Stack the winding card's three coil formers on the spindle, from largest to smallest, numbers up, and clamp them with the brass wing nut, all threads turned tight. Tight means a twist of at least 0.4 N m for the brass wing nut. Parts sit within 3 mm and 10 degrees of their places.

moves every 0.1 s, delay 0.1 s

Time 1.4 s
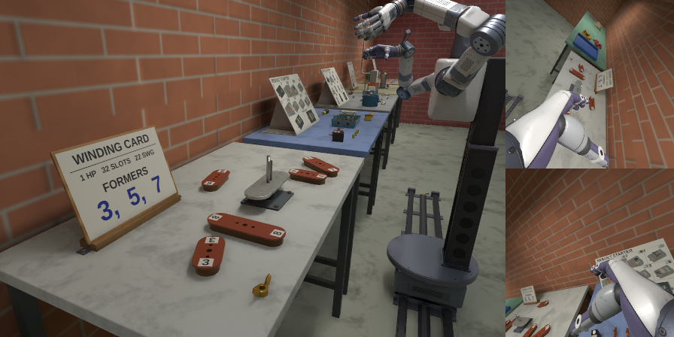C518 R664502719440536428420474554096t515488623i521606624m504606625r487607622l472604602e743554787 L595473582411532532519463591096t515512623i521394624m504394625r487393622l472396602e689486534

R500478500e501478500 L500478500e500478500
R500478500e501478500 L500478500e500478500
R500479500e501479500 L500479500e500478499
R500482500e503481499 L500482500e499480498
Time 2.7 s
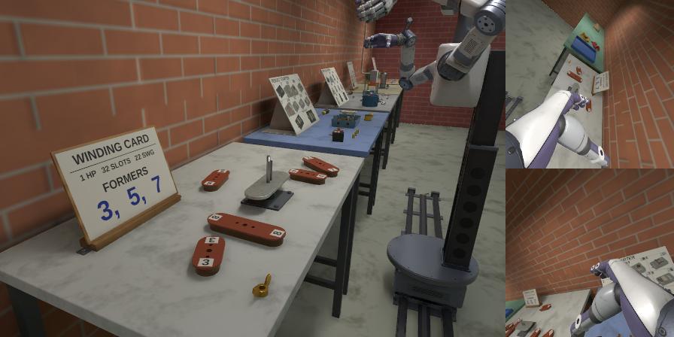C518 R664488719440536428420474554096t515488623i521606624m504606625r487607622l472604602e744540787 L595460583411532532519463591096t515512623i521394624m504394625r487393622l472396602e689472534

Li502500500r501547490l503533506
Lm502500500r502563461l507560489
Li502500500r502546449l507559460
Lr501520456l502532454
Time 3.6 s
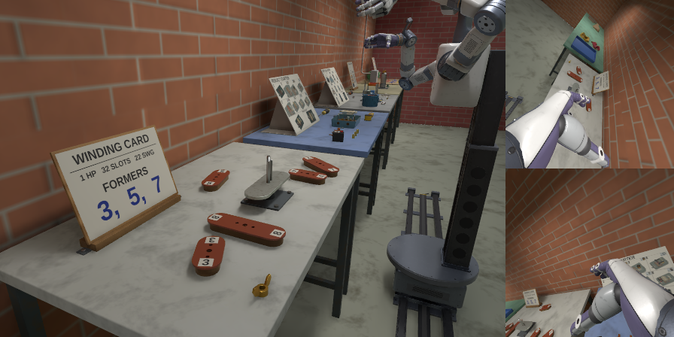C518 R664488719440536428420474554096t515488623i521606624m504606625r487607622l472604602e744540787 L595460583411532532519463591096t515512623i524395624m506394625r490460567l479461561e689472534

L496509509505504497500
L493515514509506494500
L491520520512508492500
L489525526516510490500
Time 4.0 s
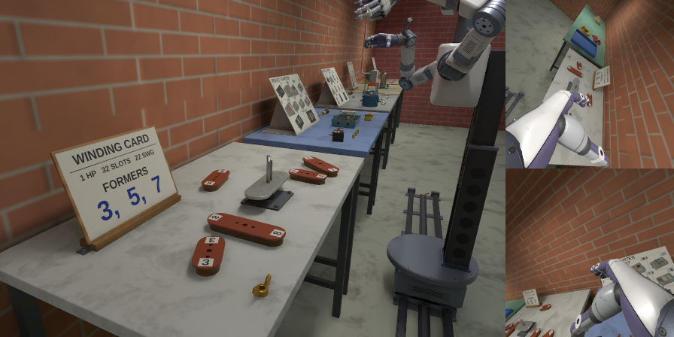C518 R664488719440536428420474554096t515488623i521606624m504606625r487607622l472604602e744540787 L594463586413533537521457588096t515512623i524395624m506394625r490460566l479461560e687473533

L490528531520511489500e484510500
L491530536524512487500
L493531539527512484500
L495530542531513482500
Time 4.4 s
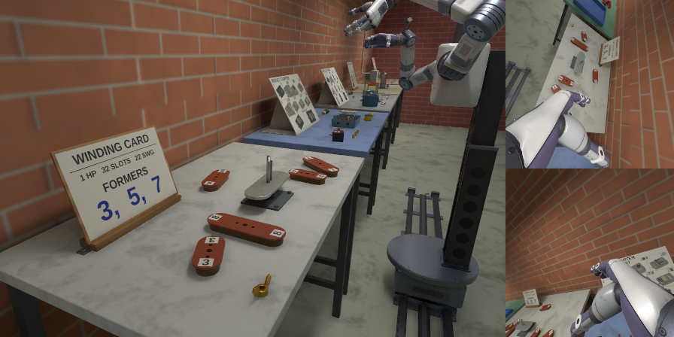C518 R663488719440536428420474554096t515488623i521606624m504606625r487607622l472604602e744540787 L591472596422534554525438574096t515512623i524395624m506394625r490460566l479461560e681477533

L497527543534512480500
L499523544539511478500
L500518541542509476500
L500511536545507474500
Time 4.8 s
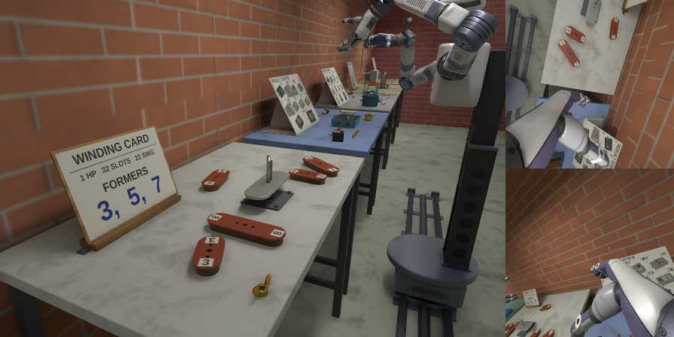C518 R664488719440536428420474554096t515488623i521606624m504606625r487607622l472604602e744540787 L590483615442520579511406533096t515512623i524395624m506394625r490460566l479461560e672485533

L497504529548504471500
L494494522551502469500
L492485513555499468500
L489477503559496465500
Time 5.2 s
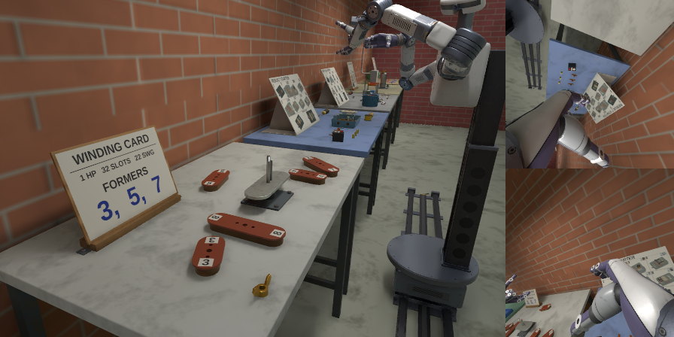C518 R664488719440536428420474554096t515488623i521606624m504606625r487607622l472604602e744540787 L589484627448489585476407473096t515512623i524395624m506394625r490460566l479461560e666498533

L484475489561493461500e499556498
L476480472560492458500e504554499
L469492456559491455500e510553499
L465505444558490454500e516550499
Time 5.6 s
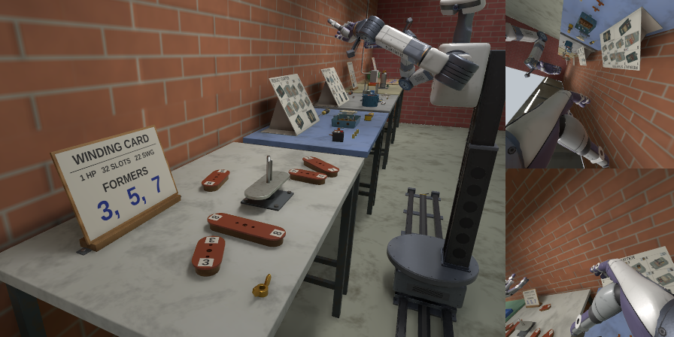C518 R664488719440536428420474554096t515488623i521606624m504606625r487607622l472604602e744540787 L582475623428462559448472419096t515512623i524395624m506394625r490460566l479461560e665517532

L463522435557490452500e520549500
L465537430554490452500e525546500
L470552430552491453500e526543502
L478564432549492454500
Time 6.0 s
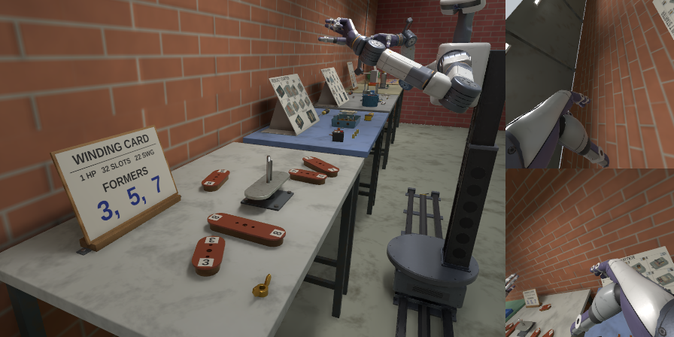C518 R664488719440536428420474554096t515488623i521606624m504606625r487607622l472604602e744540787 L568482599405485526471561427096t515512623i524395624m506394625r490460566l479461560e671535532

L486573437548493454500
L495577443545493457500
L504577452542493460500
L511576460538494463500e533525505
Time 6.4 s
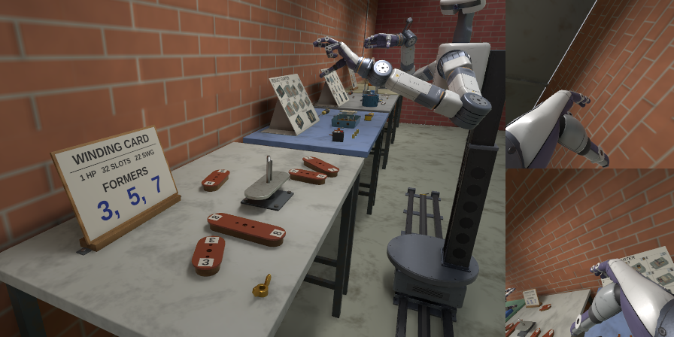C518 R664488719440536428420474554096t515488623i521606624m504606625r487607622l472604602e744540787 L561509575407529522525594478096t515512623i524395624m506394625r490460566l479461560e683548532

L518568469535495467500e531520505
L522562475532496470500e530517505
L524554481528496473500e527513504
L523546485524497477500e524510503
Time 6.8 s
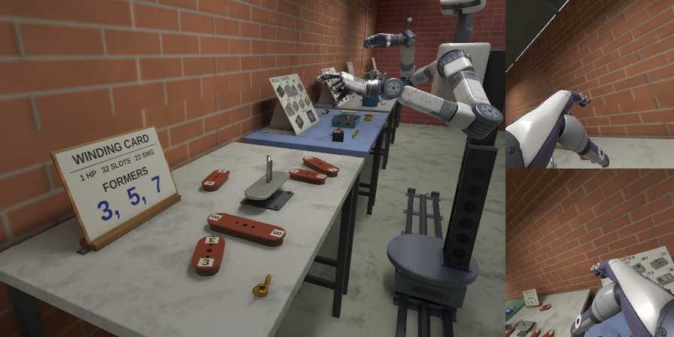C518 R664488719440536428420474554096t515488623i521606624m504606625r487607622l472604602e744540787 L568537562425555537564573523096t515512623i524395624m506394625r490460566l479461560e695556534

L521537489520498481500e520507503
L519529493516499485500e517505503
L515521496512499489500e513503502
L511514498508499492500
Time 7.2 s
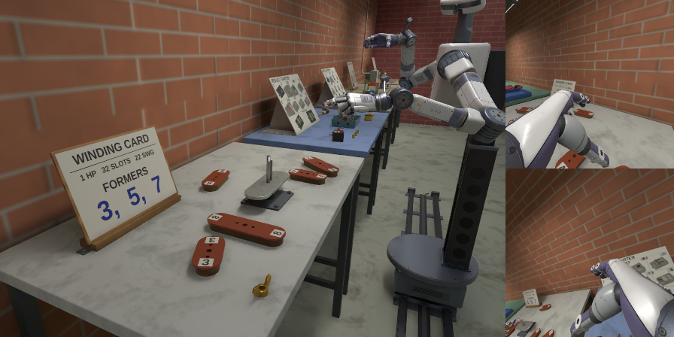C518 R664488719440536428420474554096t515488623i521606624m504606625r487607622l472604602e744540787 L576553558439560552579544542096t515512623i524395624m506394625r490460566l479461560e704559535

L506508498
hold
L500501500500500500500
hold
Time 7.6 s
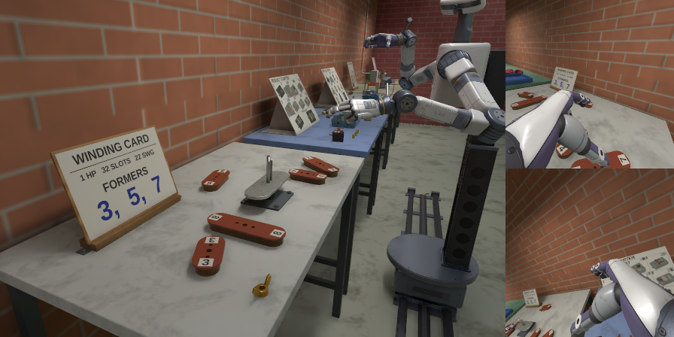C518 R664488719440536428420474554096t515488623i521606624m504606625r487607622l472604602e744540787 L580557558443561556582535545096t515512623i524395624m506394625r490460566l479461560e706560535

hold
L496508503501500502500t500497501i500504501m500504500
L493519506501501503500t500490501i500508501m500511500
L490533508502501503500m500505500
L489540509502501502500t500494500i500505500m500505500
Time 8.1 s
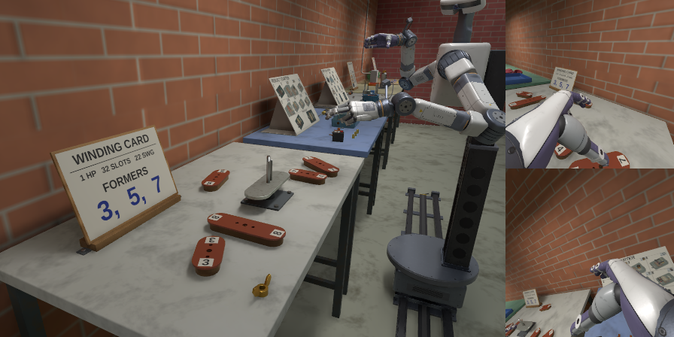C518 R664488719440536428420474554096t515488623i521606624m504606625r487607622l472604602e744540787 L578560559442559556581536546096t515509624i524399625m506398625r490460566l479461560e706561536

L489547508502501498500t500496501i500502500m500503500
L490550508501502494500t500485502i499508501m500510500r500500498l500499498
L490550506499502489500t500499500i500501500m500502500r499500500l500499500
L491546506497501485500t500503499r500500501
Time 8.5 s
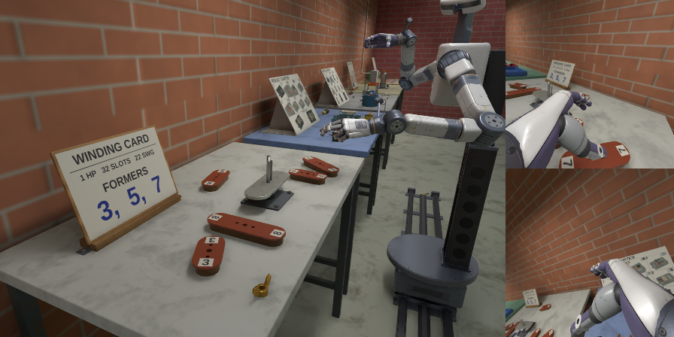C518 R664488719440536428420474554096t515488623i521606624m504606625r487607622l472604602e744540787 L574576562444559559583534545079t515499625i524405626m506405625r490460566l479461559e703564538

L492540506496501484500r500500501
L493534506496501484500
L494526504497501487500
L495518503497500490500
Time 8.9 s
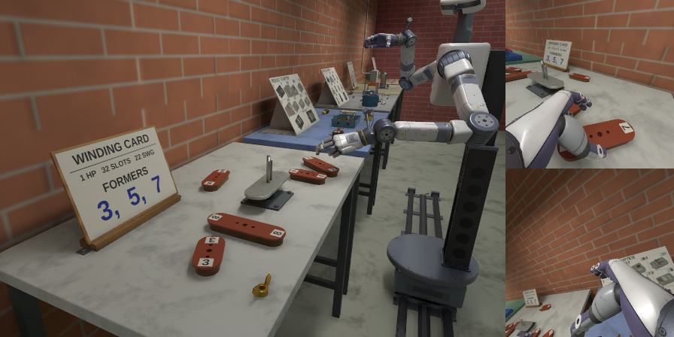C518 R664488719440536428420474554096t515488623i521606624m504606625r487607622l472604602e744540787 L572593565458570557589519542082t515502624i524405625m506405625r490460566l478460560e696564539

L497511502498500493500
L499505501499500496500
hold
L500500500
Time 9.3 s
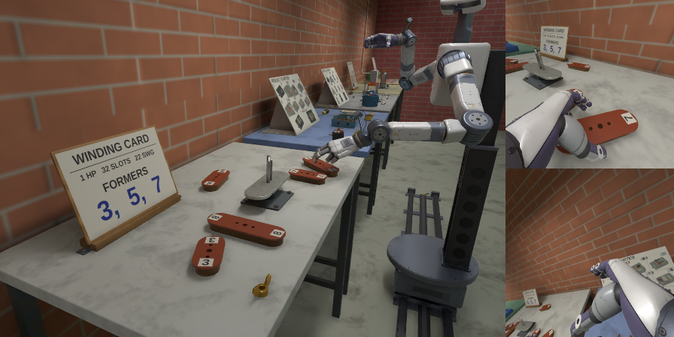C518 R663488719440536428420474554096t515488623i521606624m504606625r487607622l472604602e744540787 L571598565466576555590511541082t515502624i524405625m506405625r490460566l478460560e692562539

hold
hold
L499501501499500499500
L499503502497500499500
L498504502496500498500
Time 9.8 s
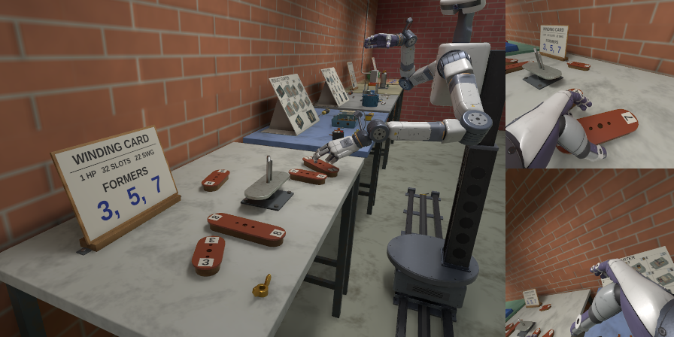C518 R664488719440536428420474554096t515488623i521606624m504606625r487607622l472604602e744540787 L571599566466577555590510541082t515502624i524405625m506405625r490460566l478460560e691562539

L498506502496499498500
L497505502496499498500
L497506503496499498500
L497505503496500498500
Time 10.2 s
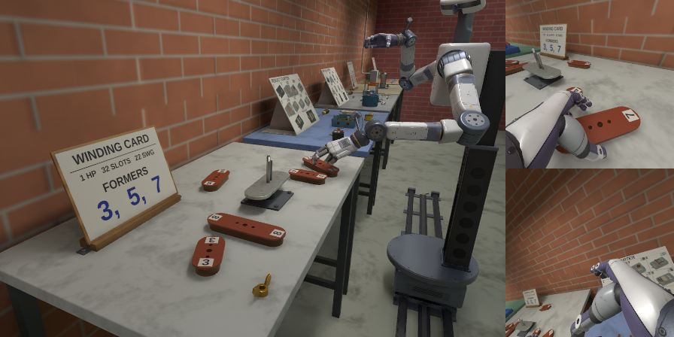C518 R664488719440536428420474554096t515488623i521606624m504606625r487607622l472604602e744540787 L570601566468580550590510542082t515502624i524405625m506405625r490460566l478460560e690563540

L498506503497500498500
L498505503497500499500
L498506503
L499506502498500499500e497500501
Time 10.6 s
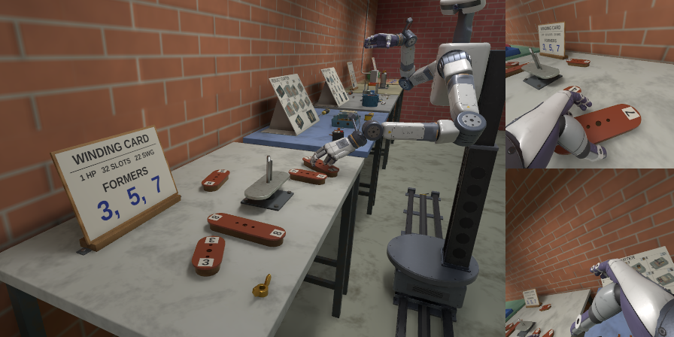C518 R664488719440536428420474554096t515488623i521606624m504606625r487607622l472604602e744540787 L569603567469583547591510541082t515502624i524405625m506405625r490460566l478460560e688564541

L498506502498500499500e496499501
L498505502497500499500e496500501
L498505503497499499500
L499506503
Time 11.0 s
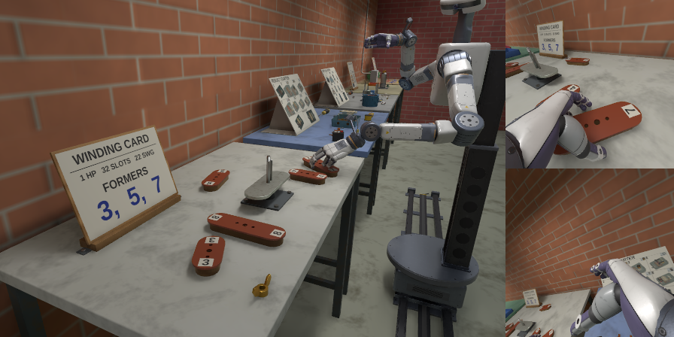C518 R664488719440536428420474554096t515488623i521606624m504606625r487607622l472604602e744540787 L568605568470585544591511541082t515502624i524405625m506405625r490460566l478460560e687564541

L499506503498500499500
L499506502
L499505501499500499500
L500505500
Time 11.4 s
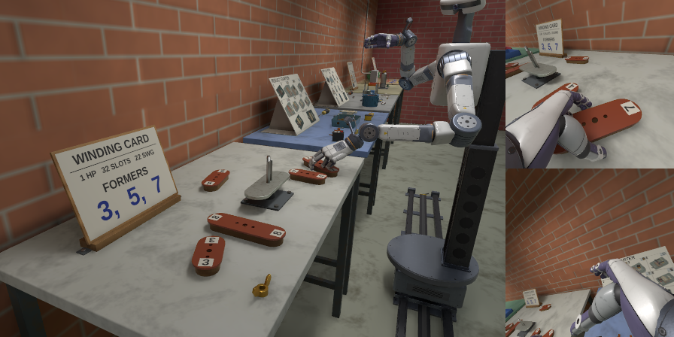C518 R664488719440536428420474554096t515488623i521606624m504606625r487607622l472604602e744540787 L568607569471586542591510541082t515502624i524405625m506405625r490460566l478460560e686565542

L500500500500500500500
hold
Lt499500500
hold
hold
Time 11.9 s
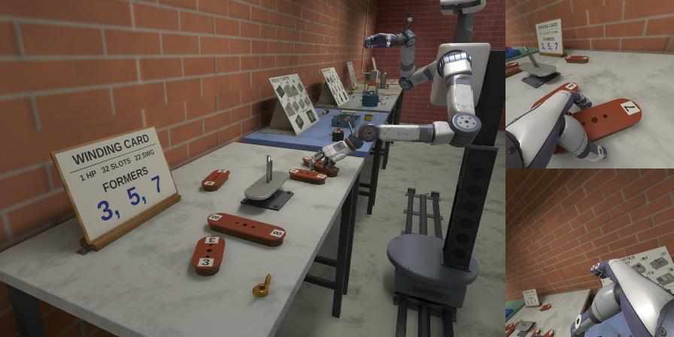C518 R663488719440536428420474554096t515488623i521606624m504606625r487607622l472604602e744540787 L568607569471586542591510541083t515502624i524405625m506405625r490460566l478460560e685565543

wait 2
L500499500499500500500t500493500i500506500m500506500
Lt500487500i500512500m500512500
Li500512500m500512500
Lt500488500i500512500m500512500
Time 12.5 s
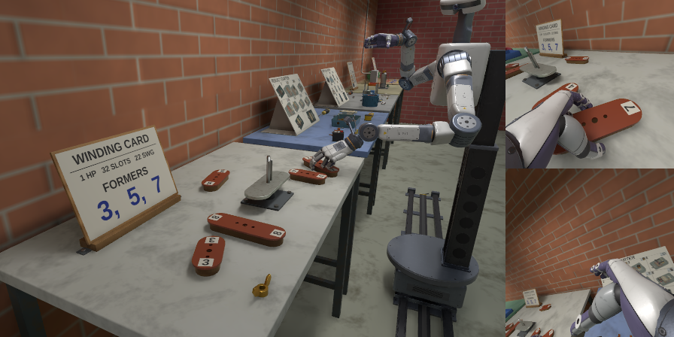C518 R664488719440536428420474554096t515488623i521606624m504606625r487607622l472604602e744540787 L568607569471586541591511541066t515494624i524413625m506413625r490460566l478460560e686565543

Lt500489500i500498500m500512500
Lt500496500i500502500m500501500
Lt501489499i499506500m500501499r500500497l501500498
Lt502482498i499513499m500505498
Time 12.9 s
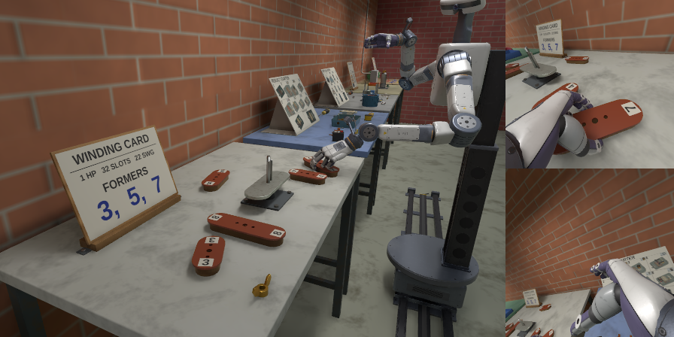C518 R664488719440536428420474554096t515488623i521606624m504606625r487607622l472604602e744540787 L568607569471586541591511541057t515489624i524414626m506420626r490460566l478460560e686565543

Lt502481498i499513499m500508498r500500497l501500497
Lt502480497i499517498m500511497r500500497l501500497
Lt502480497m500510498r500500497
Lr500500497l500500498
Lt502479497r500500497l500500498
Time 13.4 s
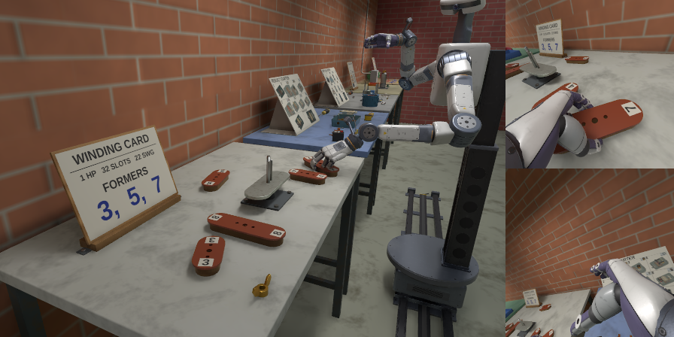C518 R663488719440536428420474554096t515488623i521606624m504606625r487607622l472604602e744540787 L568607569471586541591511541054t515487624i524416625m506421625r490460562l479460556e686565543

hold
L500496500r500499497l500499498
L500491500
L501483502500501500500
L502476506500503500500r499499499l500499498
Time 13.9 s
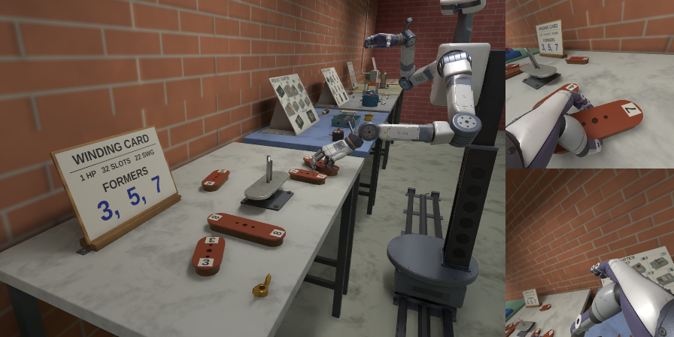C518 R663488719440536428420474554096t515488623i521606624m504606625r487607622l472604602e744540787 L568607569471586541591511541053t515487624i524416625m506422625r490460558l479460553e686565542

L505472516500506500500
L508474531500509500500
L512476545500511500500i499513499r500499499
L514478553500512500500
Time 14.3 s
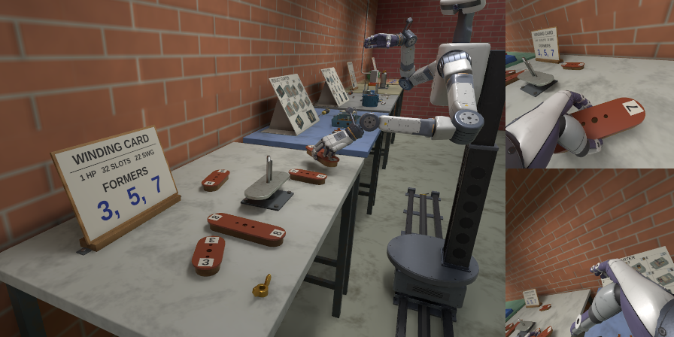C518 R663488719440536428420474554096t515488623i521606624m504606625r487607622l472604602e744540787 L569597575474586543593511535052t515487624i524419625m506422625r490459557l478458551e685562540

L515477555500512501500
L515478556500513501500t502479497i499508500m500510498r500499499e489495500
L515478555500513501500e486494501
L515478556501513500500e482494502
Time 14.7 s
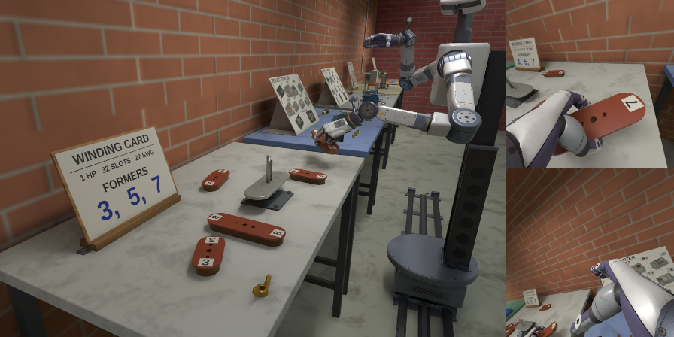C518 R663488719440536428420474554096t515488623i521606624m504606625r487607622l472604602e744540787 L575589595480586546597512520050t515486624i523421625m506422625r490458556l478458551e683561540

L515477556501513500500
L516477557501513500500
L515477556500513501500
L515478556500513501500
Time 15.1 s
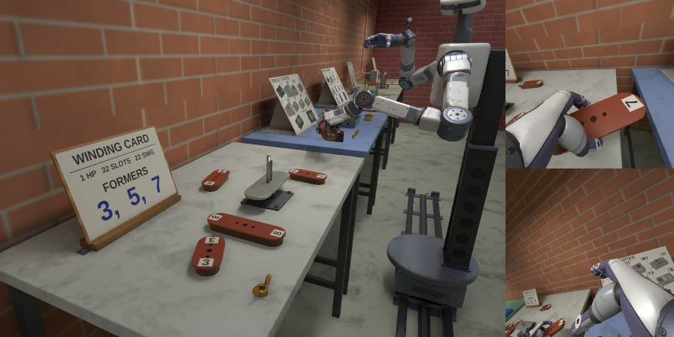C518 R663488719440536428420474554096t515488623i521606624m504606625r487607622l472604602e744540787 L582580616488586549599512503050t515486624i523420626m507421625r490457556l478458551e675559542

L515477556500513501500
L516477556501513500500
L515478556501513500500
L515478557501513500500
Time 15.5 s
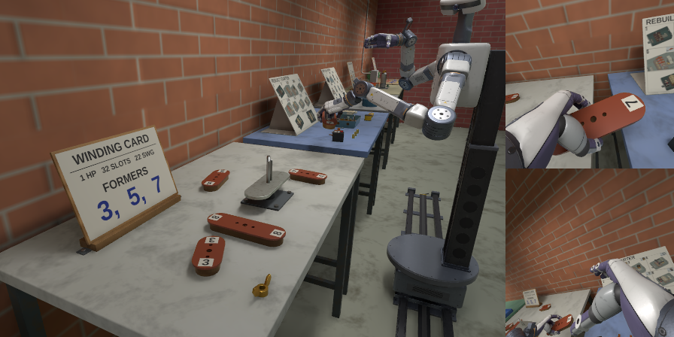C518 R663488719440536428420474554096t515488623i521606624m504606625r487607622l472604602e744540787 L587573635494586550599513489050t515486624i523420626m507421625r490457556l478458551e665560549

L515478557500513501500
L515478556500513501500
L515481557501513501500
L516484558501513500500
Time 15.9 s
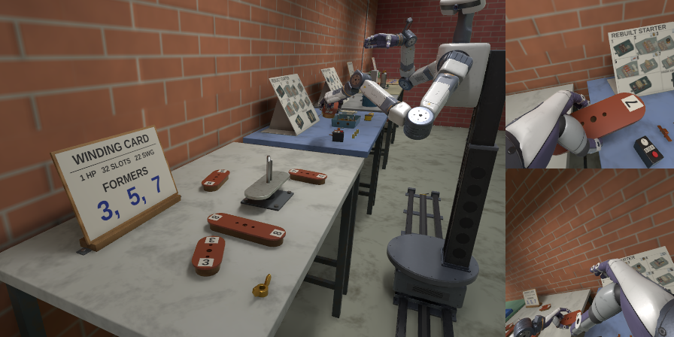C518 R663488719440536428420474554096t515488623i521606624m504606625r487607622l472604602e744540787 L594564659503586551595514470050t515486624i523420626m507421625r490457556l478458551e653563562

L516490557501512500500
L514495551500511501500
L511500541501509501500
L509501533501507501500
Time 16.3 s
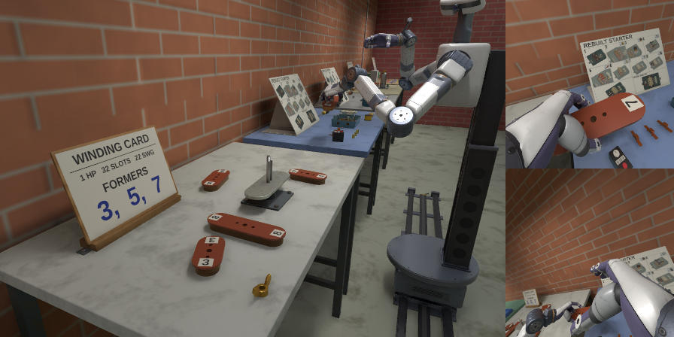C518 R663488719440536428420474554096t515488623i521606624m504606625r487607622l472604602e744540787 L599560678511586550589514457050t515486624i523420626m507421625r490457556l478458551e645565579

L506501521501505500500
L503500511
hold
hold
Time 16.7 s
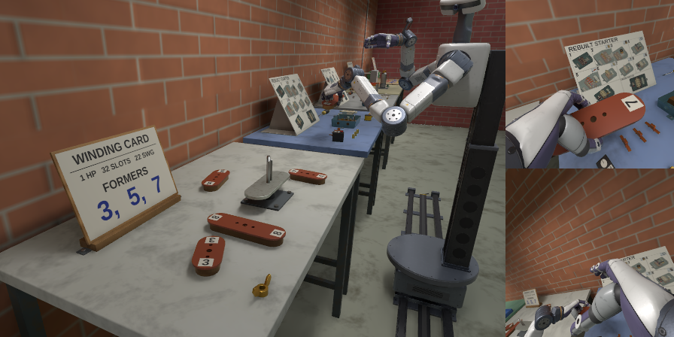C518 R663488720440536428420474554096t515488623i521606624m504606625r487607622l472604602e744540787 L603560690514586549585515449050t515486624i523420626m507421625r490457556l478458551e643566587

hold
B500501500
B500505502
B500512504
B500519506
